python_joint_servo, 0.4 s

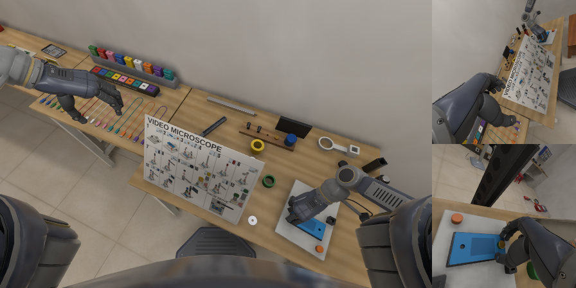R joints 91 64 -133 88 99 -65 -124, 215 -295 43, 1 2 -100, -49 87 1, 36, tips 15 20 125, 23 70 125, 6 70 125, -10 41 65, -21 39 59. L joints 75 68 -58 101 101 -99 -44, 400 291 391, 0 0 -100, -36 93 0, 70, tips 15 -5 125, 21 -89 126, 4 -89 125, -12 -90 122, -27 -89 109. Torso joints 749. Base. Head 0 60. Camera 98 1 773, 49 0 -87, 0 -100 0
right.servo_j([1.597, 1.115, -2.324, 1.538, 1.730, -1.132, -2.163])
right.gripper.move(0.036)
right.move_thumb(0.015, 0.020, 0.125)
right.move_index(0.023, 0.070, 0.125)
right.move_middle(0.006, 0.070, 0.125)
right.move_ring(-0.010, 0.041, 0.065)
right.move_little(-0.021, 0.039, 0.059)
left.servo_j([1.303, 1.189, -1.011, 1.757, 1.756, -1.723, -0.766])
left.gripper.move(0.070)
left.move_thumb(0.015, -0.005, 0.125)
left.move_index(0.021, -0.089, 0.126)
left.move_middle(0.004, -0.089, 0.125)
left.move_ring(-0.012, -0.090, 0.122)
left.move_little(-0.027, -0.089, 0.109)
torso.move(0.749)
base.move(0.000, 0.000, 0.000)
head.move(0.000, 1.052)

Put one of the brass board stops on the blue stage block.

right.servo_j([1.606, 1.166, -2.303, 1.598, 1.764, -1.143, -2.127])
right.gripper.move(0.035)
right.move_thumb(0.016, 0.020, 0.125)
right.move_index(0.023, 0.071, 0.125)
right.move_middle(0.006, 0.071, 0.125)
right.move_ring(-0.010, 0.040, 0.066)
right.move_little(-0.021, 0.039, 0.058)
left.servo_j([1.304, 1.189, -1.011, 1.757, 1.757, -1.723, -0.766])
left.move_thumb(0.015, -0.004, 0.125)
left.move_index(0.021, -0.088, 0.126)
head.move(0.002, 1.051)
